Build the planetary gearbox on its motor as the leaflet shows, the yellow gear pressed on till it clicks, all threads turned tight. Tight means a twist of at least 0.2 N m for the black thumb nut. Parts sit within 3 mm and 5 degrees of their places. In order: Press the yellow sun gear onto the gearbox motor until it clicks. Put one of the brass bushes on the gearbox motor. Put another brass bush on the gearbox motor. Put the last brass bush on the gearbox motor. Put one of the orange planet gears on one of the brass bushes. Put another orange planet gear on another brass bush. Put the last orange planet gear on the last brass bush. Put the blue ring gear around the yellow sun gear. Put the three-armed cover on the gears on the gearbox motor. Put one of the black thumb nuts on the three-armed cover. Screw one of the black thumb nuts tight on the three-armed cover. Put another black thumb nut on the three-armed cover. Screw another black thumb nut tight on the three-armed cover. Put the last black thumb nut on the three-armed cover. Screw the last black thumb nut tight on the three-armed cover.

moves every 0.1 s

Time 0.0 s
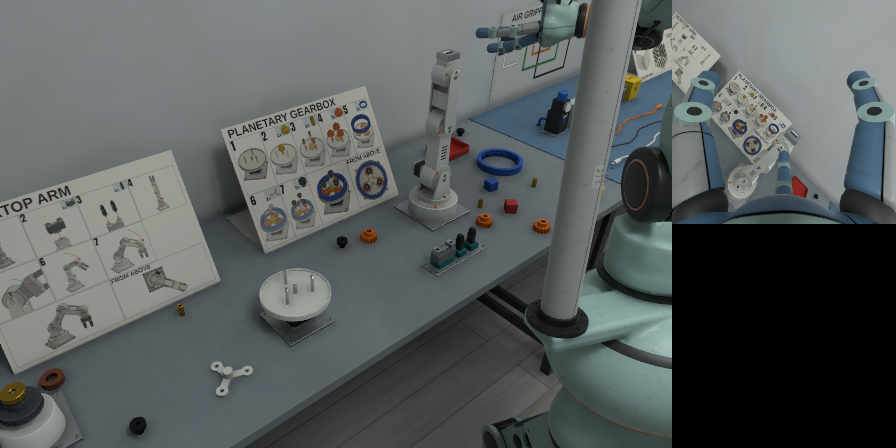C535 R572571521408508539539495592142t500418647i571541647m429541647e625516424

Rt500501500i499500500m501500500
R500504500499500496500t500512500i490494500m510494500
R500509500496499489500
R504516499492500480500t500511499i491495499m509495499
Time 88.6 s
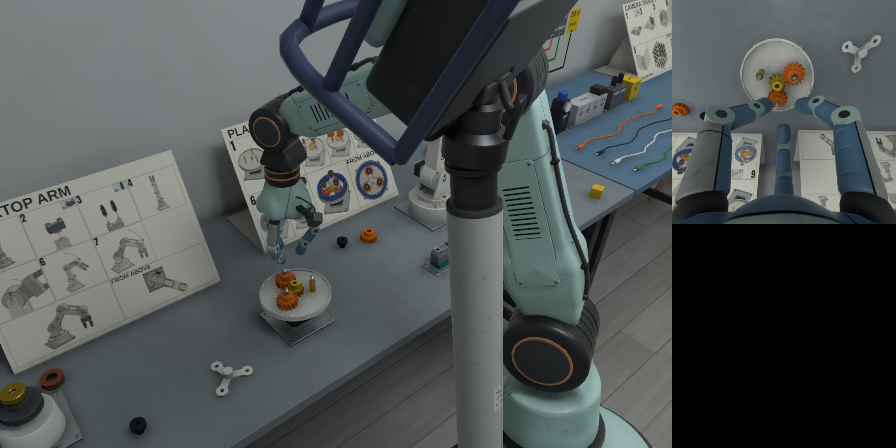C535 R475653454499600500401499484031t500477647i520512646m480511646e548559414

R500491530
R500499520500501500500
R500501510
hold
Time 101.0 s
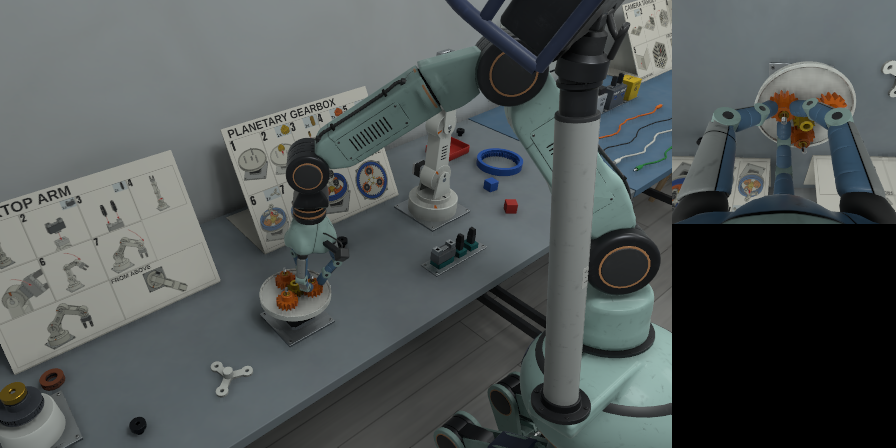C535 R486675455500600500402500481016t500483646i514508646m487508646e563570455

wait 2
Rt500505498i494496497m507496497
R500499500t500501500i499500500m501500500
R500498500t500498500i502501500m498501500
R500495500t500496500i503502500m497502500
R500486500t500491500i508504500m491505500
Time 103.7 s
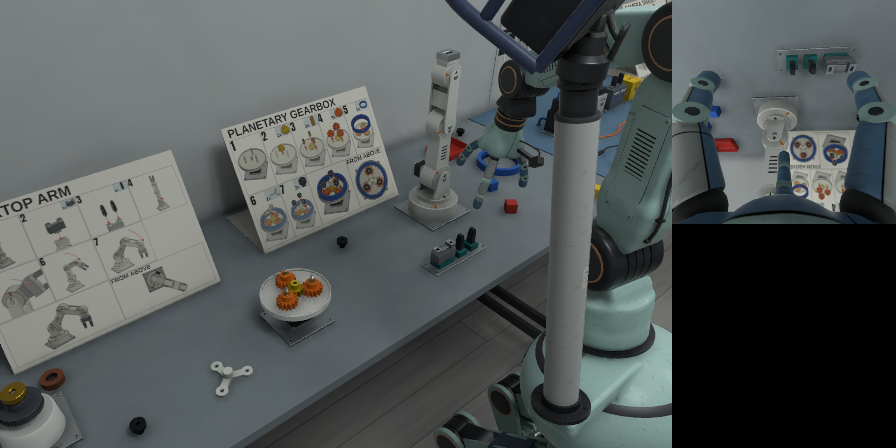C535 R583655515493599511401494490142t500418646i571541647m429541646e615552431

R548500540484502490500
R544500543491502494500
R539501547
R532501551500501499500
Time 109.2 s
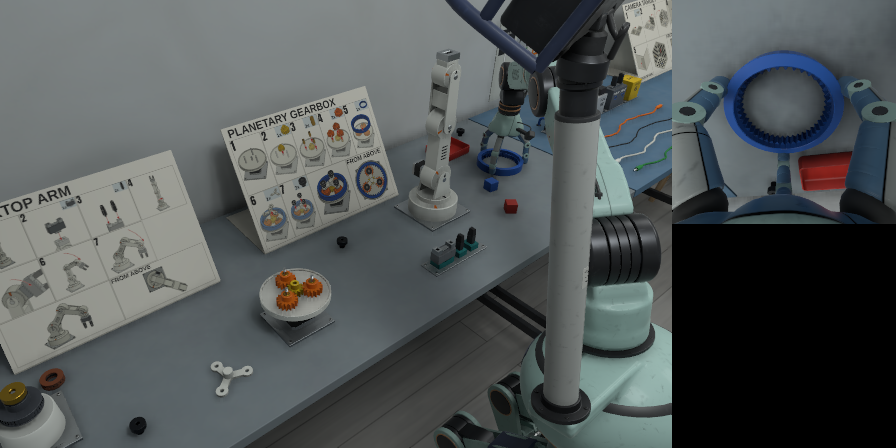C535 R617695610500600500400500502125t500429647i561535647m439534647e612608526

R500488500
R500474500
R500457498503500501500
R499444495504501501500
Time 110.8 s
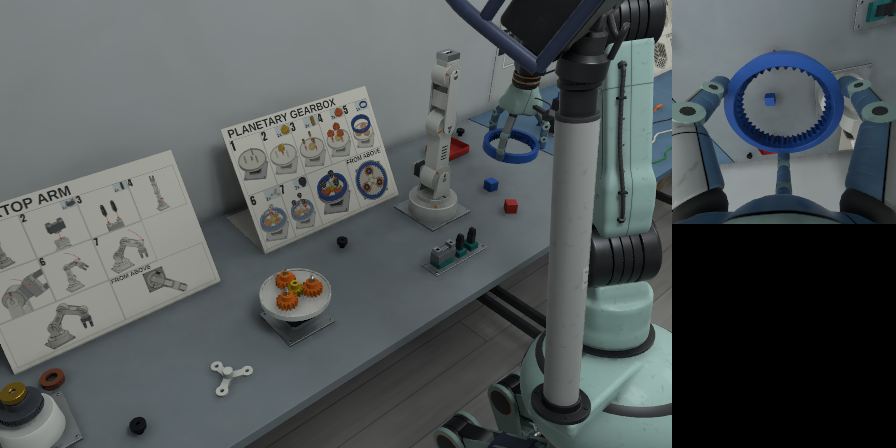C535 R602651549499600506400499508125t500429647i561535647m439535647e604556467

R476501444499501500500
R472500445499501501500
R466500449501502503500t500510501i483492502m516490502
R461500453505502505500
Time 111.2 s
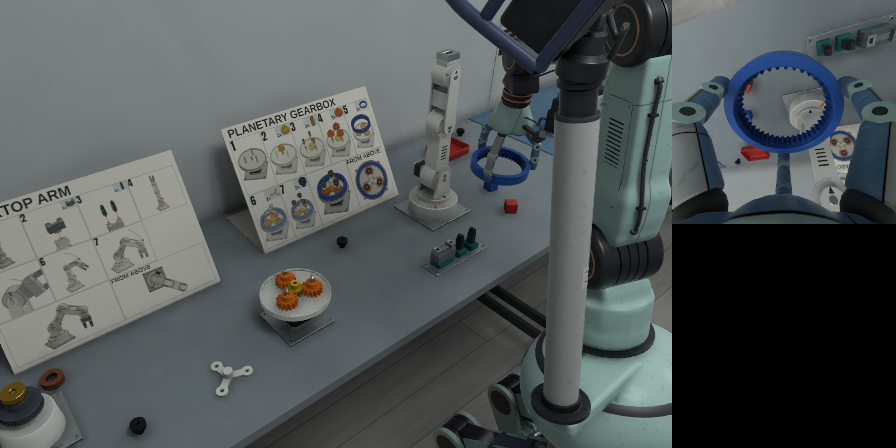C535 R589652526497600509401496510125t500429647i561535647m439534647e607552445

R456500457512501509500
R451500460518500515500
R449500465518500519500
R447500470514500520500
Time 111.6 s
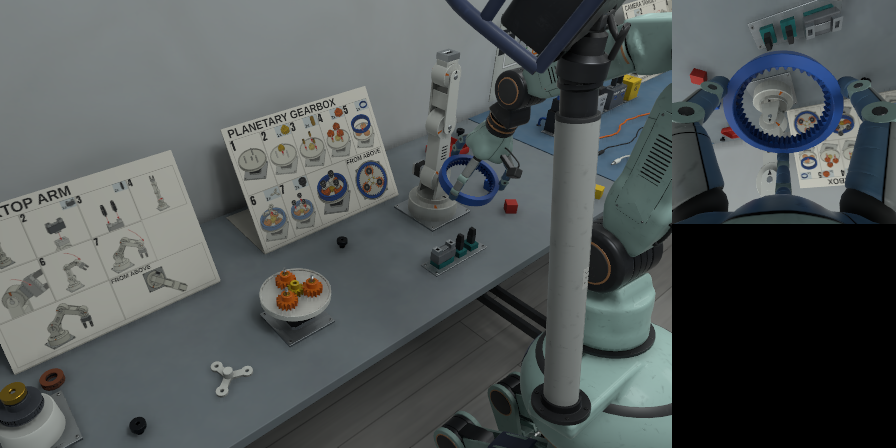C535 R567652511477591534404473508125t500429647i561535647m439534647e623553427

R444500473507499519500
R444500475501498516500
R443500474498498514500
R441499472496498514500
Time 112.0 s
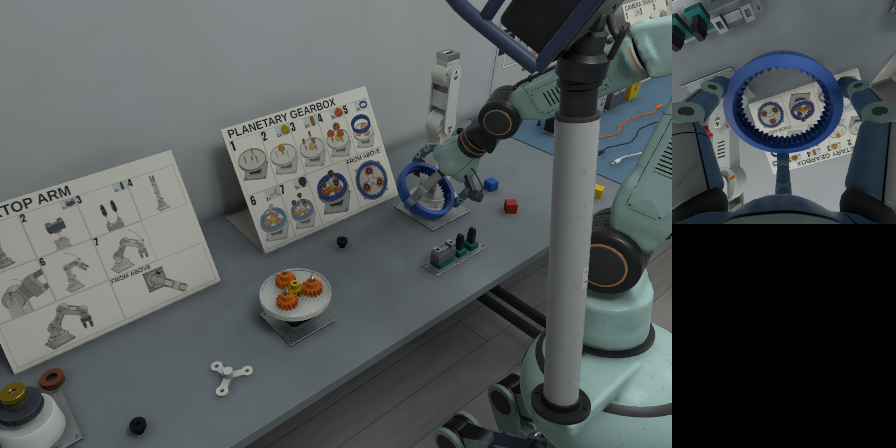C535 R543652500458583535412453505125t500429647i561535647m439534647e631553435

R444499471494498512500
R444500468493497509500
R445500465492497507500
R447500463491497505500i485492502m517492502
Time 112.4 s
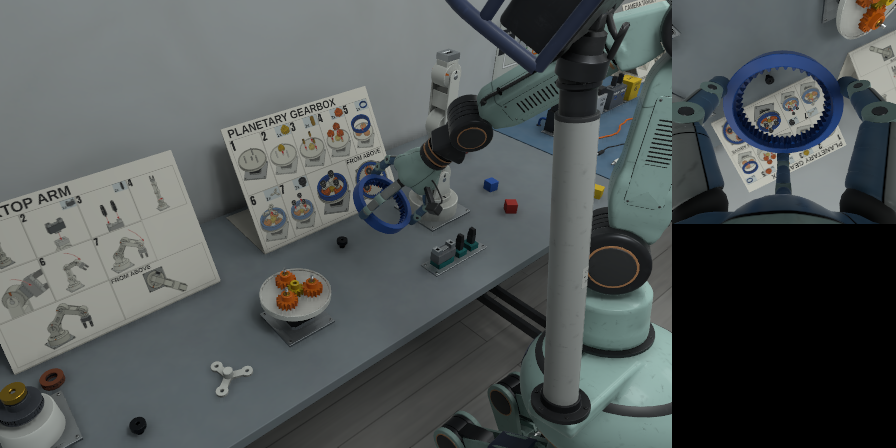C535 R519651486447581526418444508125t500429647i561535647m439534647e624552447

R448500463489498499500
R448500462487499491500
R447500462487499483500
R447501461487499477500
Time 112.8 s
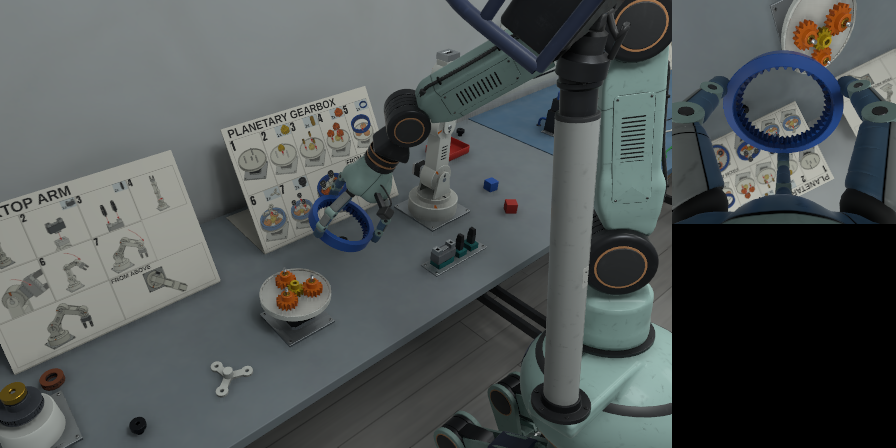C535 R498652470463592511409462517125t500429647i561534647m439534647e604554455

R446507461489499475500
R449514464492500477500
R460523472495501481500
R471530481497501486500
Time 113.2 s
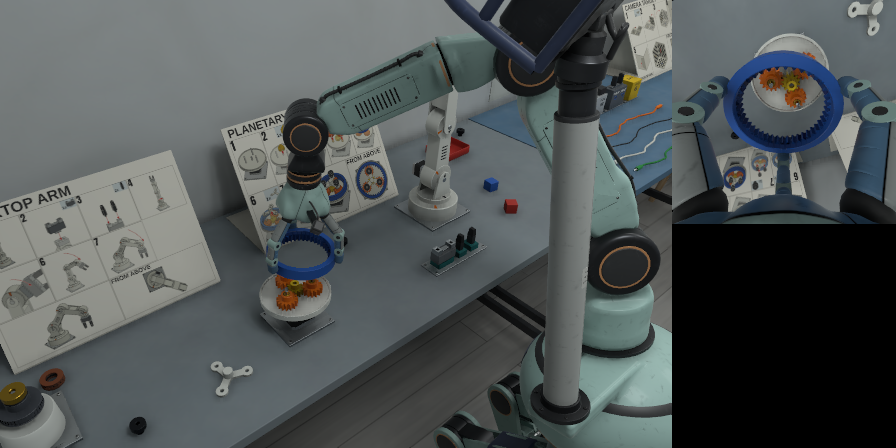C535 R480660456495600501402495520125t500429647i561534647m439534647e569566455

R485530490498500493500
R495526496499500497500
R499520500
R500514501t499511501
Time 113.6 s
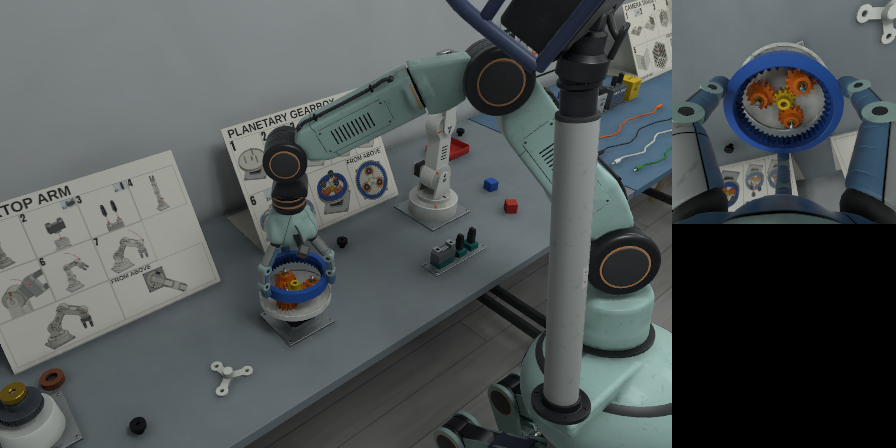C535 R477670454501600500402501521125t500429647i561534647m439534647e558573454

R500509500t499511501
R500505500t499511501
R500503500t499510502
Rt499510502
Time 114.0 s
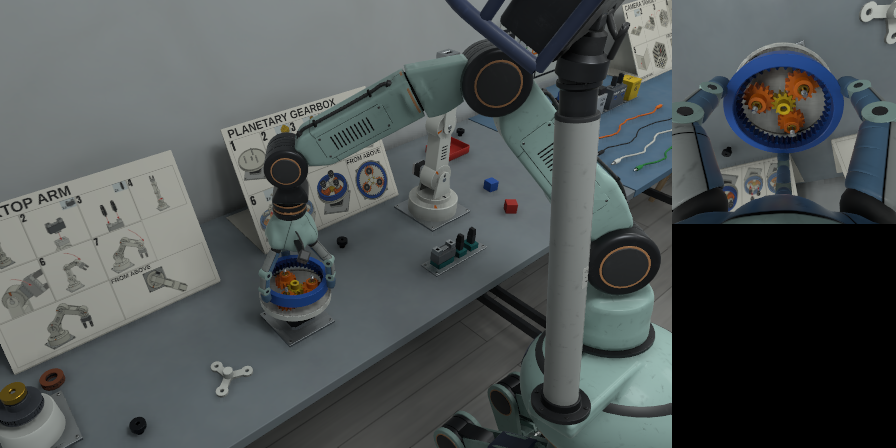C535 R477672454500600500402500521125t500429647i561535647m439534647e557574454

Rt499511502
Rt499511501
R500500500t499511501
Rt499511501m517491502
Rt499510502
Rt499510502
Rt499511502
Rt499511502
Rt499511501
R500501500t498511501
R500503499t498511501
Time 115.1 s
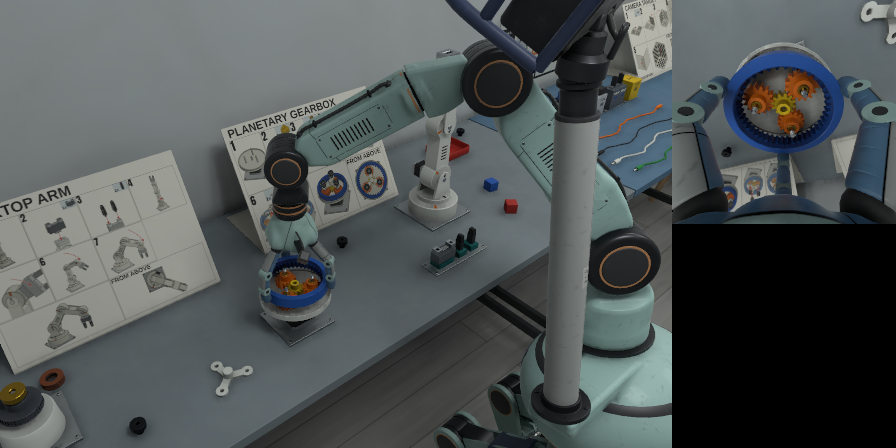C535 R477673454500600500402500521125t500429647i561535647m439534647e557574454

R500505499t498510502
R500505500t498510502
R501505500t498511502
R501505500t498511501
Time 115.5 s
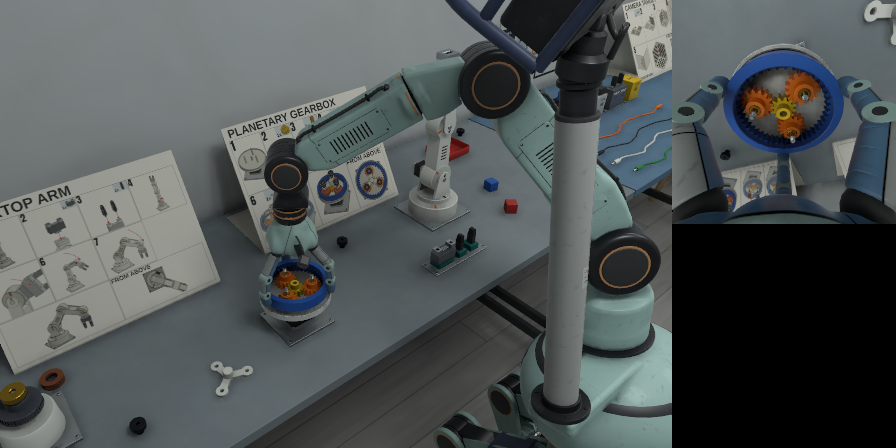C535 R477675454500600500402500521125t500429647i561535647m439534647e556575454

R500505500t498511501i485492502m518491502
R499505500t498511501
R500505500t498510502
Rt498510502
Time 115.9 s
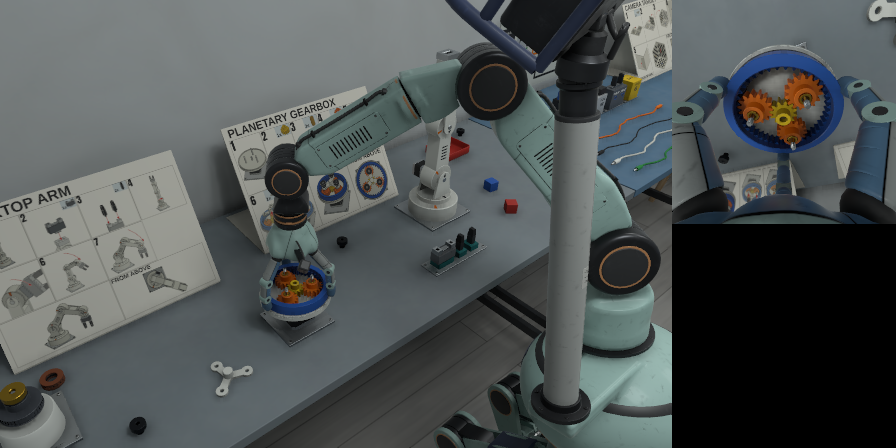C535 R477677454500600500402500521125t500429647i561535647m439534647e556575454

Rt498510502
Rt498511502
Rt498511501i485492502
R500501500t499508501i489494502m513493502
Rt500503501i496498501m504498501
Rt500499500i501501500m499501500
Rt500497500i503502500m497502500
Rt500495500i504502500m496502500
Rt500493501i509506500m491506500
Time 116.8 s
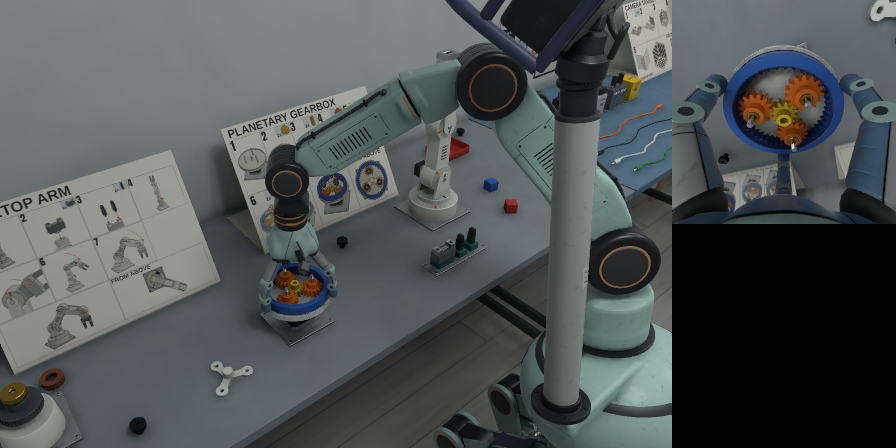C535 R477678454500600500402500521135t500424647i566537647m435537647e556575454

Rt500492500i507505500m493505500
Rt500495500i504503500
hold
Ri499500500
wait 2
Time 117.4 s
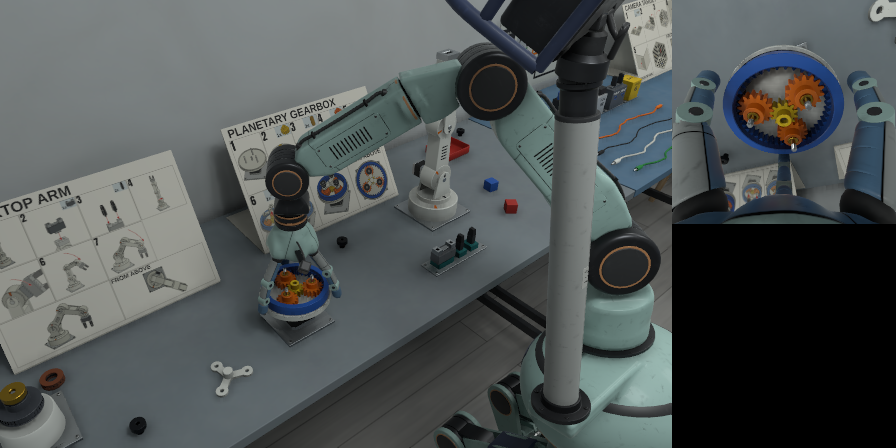C535 R477678454500600500402500521142t500418647i571541647m429541647e556575454

R500489500t500512500i490494500m510494500
R499476500500498500500
R497464496500492500500t500510499i491494499m509494499
R494459491500485500500t500507499i491495499m509495499
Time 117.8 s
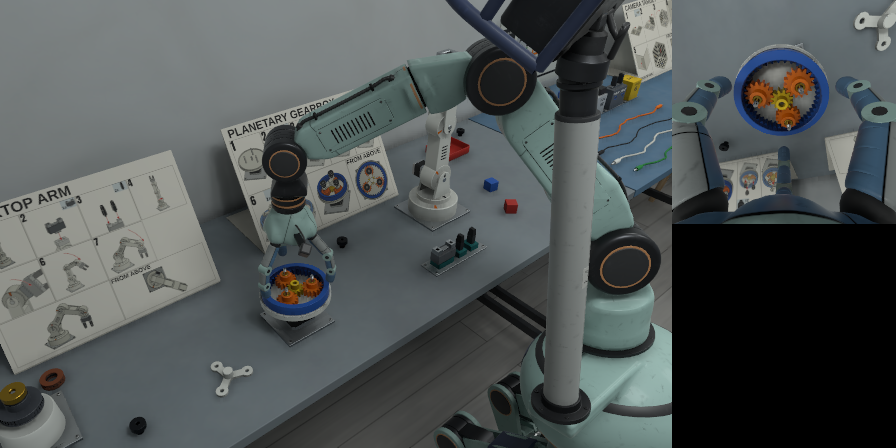C535 R476666453500600500401500513123t500430647i560534647m440535647e558573454

R486465481500478500500t500506500i490495500m510494500
R478476472500474500500t500506500i489494500m511494500
R473488466500472500500t500506500i489494500m511494500
R472494464500472500500t500507500i490494500m511494500
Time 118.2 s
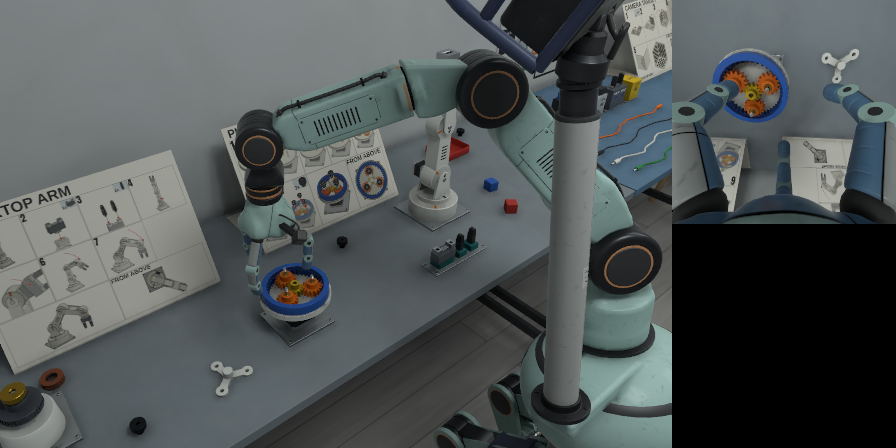C535 R467657440500600500404500473098t500438647i547527646m453527646e554576449

R472499464500472500500t500508500i490494500m511494500
R473504465500472501500t500508500i490494500m511494500
R474512466500472501500t500509500i490494500m510494500
R475519468500472501500t500509500i490494500m510494500
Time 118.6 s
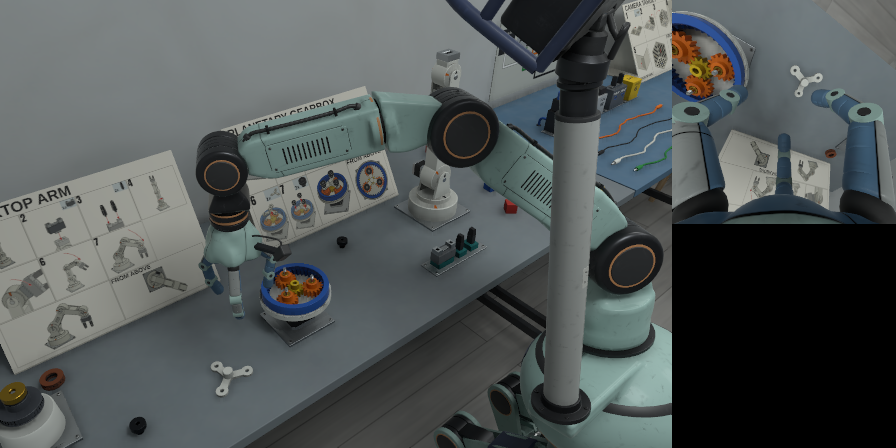C535 R455660425500600500424500435073t500448647i536521647m465520647e543587440

R478529473500472501500t500509500i490494500m510494500
R484535480500474501500t500512500i490494500m510494500
R490535487500476501500t500512500i490494500m510494500
R494531493500480501500t500512500i491495500m509495500
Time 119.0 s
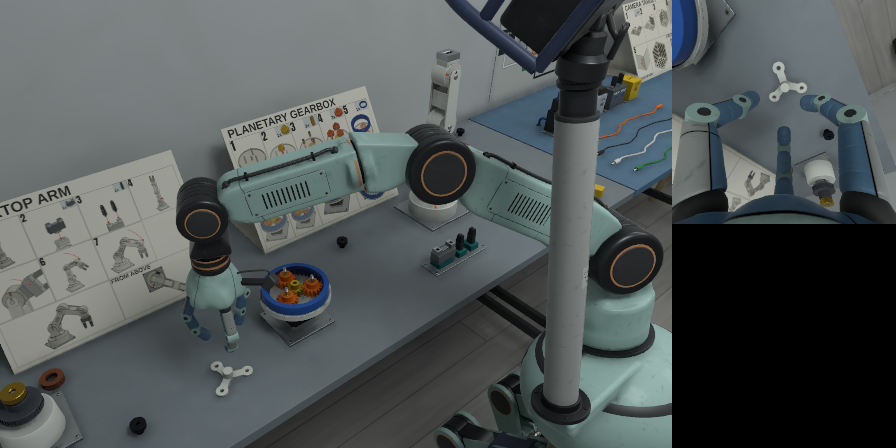C535 R449674417500600500453500411046t500462647i524514647m476514647e535599434

R497527497500484500500t500513500i495497500m504497500
R499522499500489500500t500513500i496498500m503498500
R500517500t500502499i497498499m503498499
R500513500500499501500t500504498i492495497m508495497
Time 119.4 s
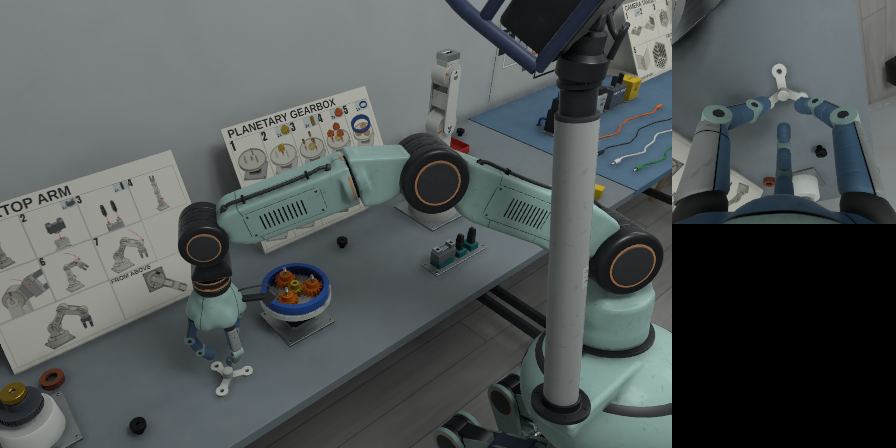C535 R449683417500600500466500406031t500473646i519511646m481511646e533603433

R500509500t500502499i498499499m502499499
R500506500t500508499i495497498m505497498
R500503500t500510497i492496496m508496496
R500502500t500501501i503502502m497502502
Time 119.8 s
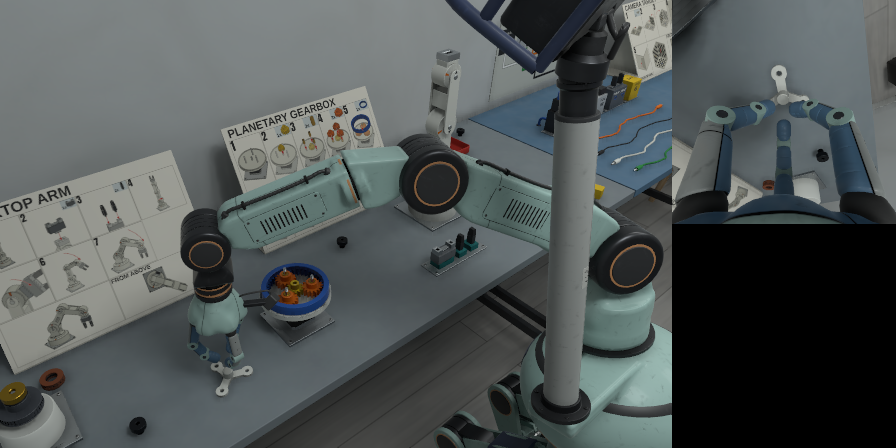C535 R449686417500600500466500406014t500482644i512507643m488507643e532603434

Rt500498502
hold
hold
hold
hold
